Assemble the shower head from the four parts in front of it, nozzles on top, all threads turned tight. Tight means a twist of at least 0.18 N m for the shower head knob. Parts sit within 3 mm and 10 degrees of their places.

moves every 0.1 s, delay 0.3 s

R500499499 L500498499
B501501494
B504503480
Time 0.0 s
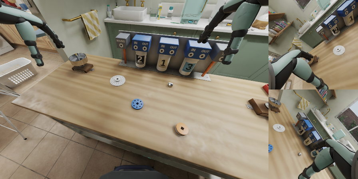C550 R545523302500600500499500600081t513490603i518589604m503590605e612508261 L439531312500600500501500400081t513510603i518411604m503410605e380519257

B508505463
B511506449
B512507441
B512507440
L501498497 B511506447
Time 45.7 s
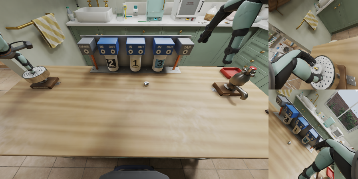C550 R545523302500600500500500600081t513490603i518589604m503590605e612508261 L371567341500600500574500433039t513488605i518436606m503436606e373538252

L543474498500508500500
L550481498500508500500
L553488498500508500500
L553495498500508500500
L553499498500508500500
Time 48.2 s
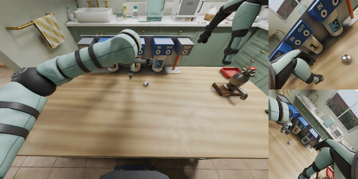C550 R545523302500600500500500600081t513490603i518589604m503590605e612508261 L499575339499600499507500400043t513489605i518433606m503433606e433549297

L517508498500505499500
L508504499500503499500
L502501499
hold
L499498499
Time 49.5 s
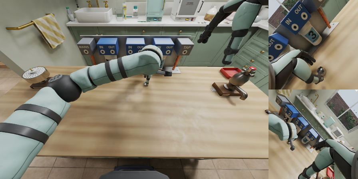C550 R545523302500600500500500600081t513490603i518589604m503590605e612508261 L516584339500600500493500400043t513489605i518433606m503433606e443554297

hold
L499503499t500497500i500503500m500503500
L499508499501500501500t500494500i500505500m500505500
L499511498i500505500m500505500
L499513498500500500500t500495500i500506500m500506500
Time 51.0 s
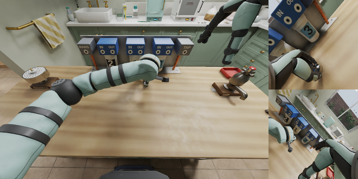C550 R545523302500600500500500600081t513490603i518589604m503590605e612508261 L516591339500600500493500400021t513481604i518445606m503449605e442558296

L499497499
L497492499500497500500
L493486499500494500500
L485481499500492500500
L476477499500489500500
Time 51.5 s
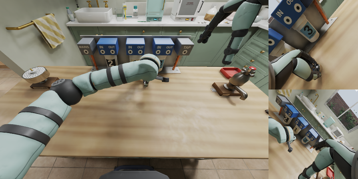C550 R545523302500600500500500600081t513490603i518589604m503590605e612508261 L515590339500600500495500400019t512478604i518445606m503448605e442558296

L465476499500488500500i500511497
L457477499500488500500t502485496i500512496m501503499
L452480500500488500500t502484496i499513496m501504499
L451482500499488500500t502483495
L451483500499488500500e467488493
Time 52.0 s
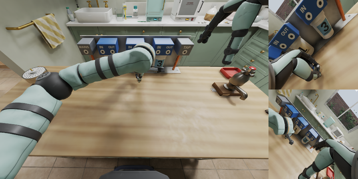C550 R545523302500600500499500600081t513490603i518589604m503590605e612508261 L501579339500600501514501401019t512478604i518445606m503448605e432550297

L450484500500488501500e467489491
L449486500500488501500e467489489
L449487500500487500500e468489487
L450488499499487500500e470489485
L450488499499488501500e471491484
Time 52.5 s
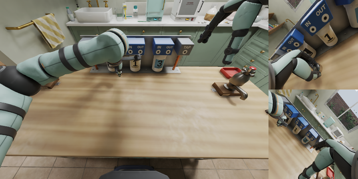C550 R545523302500600500499500600081t513490603i518589604m503590605e612508261 L474571339500600501536500407019t512478604i517445606m504448605e413542292

L450489500500488501500
L450490500500488501500
L450490500500488500500
L450491500500488500500
L450491500500488501500
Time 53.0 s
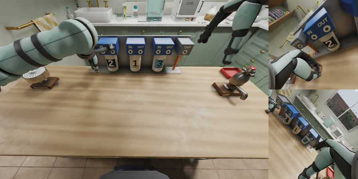C550 R545523302500600500499500600081t513490603i518589604m503590605e612508261 L447566340500600500557500418019t512478604i517445606m504448605e397536282

L450491500500488501500e482501483
L450492499500488500500
L450493500500488500500
L450493500500488501500
L450494499500488501500
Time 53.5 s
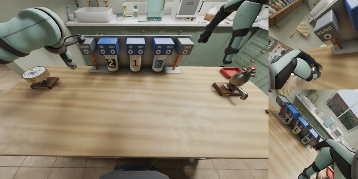C550 R545523302500600500499500600081t513490603i518589604m503590605e612508261 L419562340500600500574500432018t512478604i517445606m504448605e385534271

L451494499500488501500
L451495500500488501500
L450496500500488501500
L452497500501488500500
L459499500501488500500
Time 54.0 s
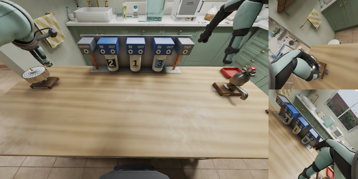C550 R545523302500600500499500600081t513490603i518589604m503590605e612508261 L392559341500600500587500451018t512478604i517445606m504448605e379533263

L468501499500488501500
L481502499500491501500
L492502499501495501500
L497500499
hold
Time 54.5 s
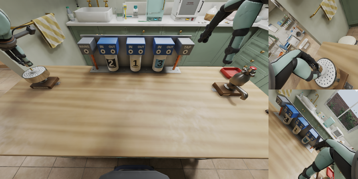C550 R545523302500600500500500600081t513490603i518589604m503590605e612508261 L371560341501600500596499470018t512478604i517445606m504448605e379534262

hold
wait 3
L502498499
L503498499
L503498498
hold
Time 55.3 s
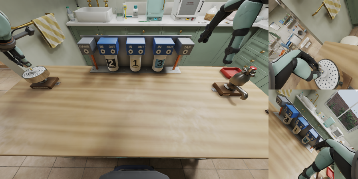C550 R545523302500600500500500600081t513490603i518589604m503590605e612508261 L370561341500600500596500472018t512478604i517445606m504448605e378534262

L501498499
Lt503484495i500514495m499504498
hold
L501499498
L501502497
L500503497m501502500
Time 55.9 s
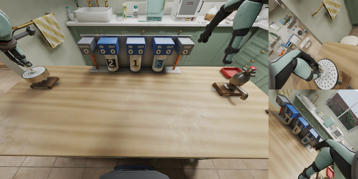C550 R545523302500600500500500600081t513490603i518589604m503590605e612508261 L371561341500600500596500472018t513478604i518445606m503449605e378534262

L500503497
L500503498
L501503499
L501503499
L501504499
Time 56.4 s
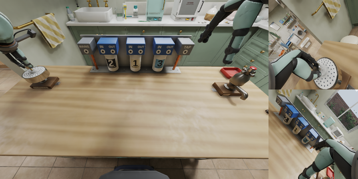C550 R545523302500600500500500600081t513490603i518589604m503590605e612508261 L371563340500600500596500472018t513478604i519445606m503448605e378534261

L501505499499503500500t502484496m500503499
L500505499499521499500
L500505499499540499500
L500503499500549500500
L500502499500548500500
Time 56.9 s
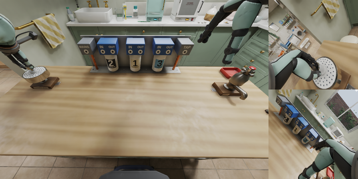C550 R545523302500600500499500600081t513490603i518589604m503590605e612508261 L371564341500600500594500467018t513477604i519445606m503449605e377535261

L500499499500530500500
L500497500500511500500
L500496500
hold
hold
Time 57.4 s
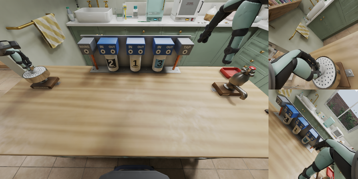C550 R545523302500600500500500600081t513490603i518589604m503590605e612508261 L371564341500600499551500414018t513478604i519445605m503449605e371534248

hold
hold
L501498499501500500500
L501498499501497500500
L501498498500479500500
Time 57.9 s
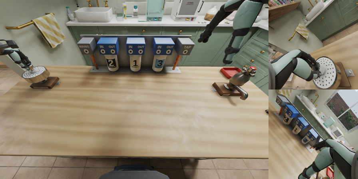C550 R545523302500600500500500600081t513490603i518589604m503590605e612508261 L371564340500600499550500414018t513478604i519445605m503449605e371534248

L501499498500460500500
L502498500500451500500
L502497500500453501500
L502497500501471501500
L501497499501490501500
